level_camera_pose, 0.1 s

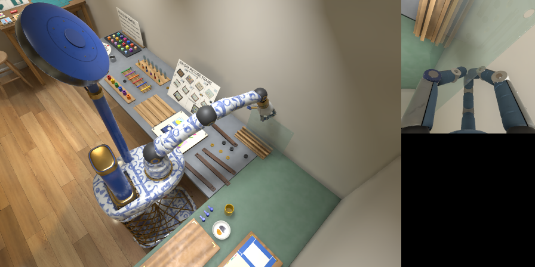R 410 1099 931, 41 89 18, 61 -42 67, 1, tips 0 -11 143, 5 5 142, -6 4 141. Base. Camera 2186, 0 81 59, 100 0 0
R602775483541589518561458567001t500500500i500500500m500500500 B500500500

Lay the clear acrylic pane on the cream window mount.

R599775480537592513564464568000t500501499i499498499m500499500
